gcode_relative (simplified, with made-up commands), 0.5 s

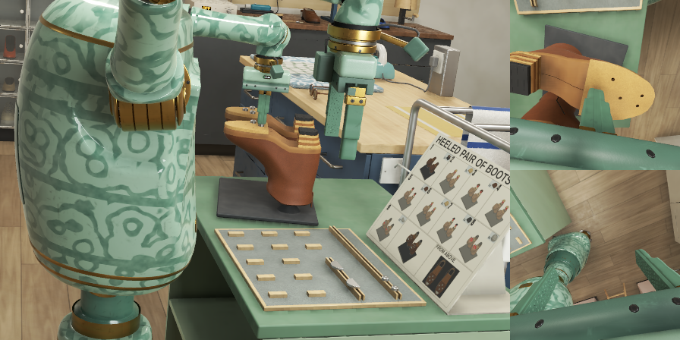R 318 -353 431, 0 0 -100, 0 -100 0, 110. L 314 552 242, 0 0 -100, -100 7 0, 0. Base. Camera 84 -1454 702, 11 95 -28, 99 -8 10

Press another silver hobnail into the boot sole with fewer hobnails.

T2 G91 G1 X0.7 Y0.9 Z6.9 A0.0 B0.0 C0.0 S0.4
